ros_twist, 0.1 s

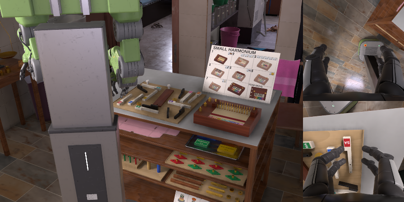R 485 -95 843, 0 0 -100, 54 84 0, 43, tips 18 -30 147, 18 29 147, -18 29 147, -18 -29 147. L 398 350 1011, 0 0 -100, 0 -100 0, 126, tips 18 74 147, 18 -74 147, -18 -74 147, -18 74 147. Base. Camera -1350 -281 1715, 89 0 -45, -2 -100 -4

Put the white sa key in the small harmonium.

right_twist: {linear: {x: -0.037, y: -0.012, z: -0.002}, angular: {x: 0.00, y: 0.00, z: 0.00}}
right_gripper: {position: 0.045}
right_thumb: {thumb_x: 0.000, thumb_y: -0.025, thumb_z: -0.003}
right_index: {index_x: 0.000, index_y: 0.027, index_z: -0.002}
right_middle: {middle_x: 0.000, middle_y: 0.027, middle_z: -0.002}
right_ring: {ring_x: 0.000, ring_y: -0.027, ring_z: -0.002}
left_twist: {linear: {x: 0.000, y: 0.000, z: 0.000}, angular: {x: 0.00, y: 0.00, z: 0.00}}
left_gripper: {position: 0.126}
left_thumb: {thumb_x: 0.000, thumb_y: 0.000, thumb_z: 0.000}
left_index: {index_x: 0.000, index_y: 0.000, index_z: 0.000}
left_middle: {middle_x: 0.000, middle_y: 0.000, middle_z: 0.000}
left_ring: {ring_x: 0.000, ring_y: 0.000, ring_z: 0.000}
cmd_vel: {linear: {x: 0.000, y: 0.000}, angular: {z: 0.00}}
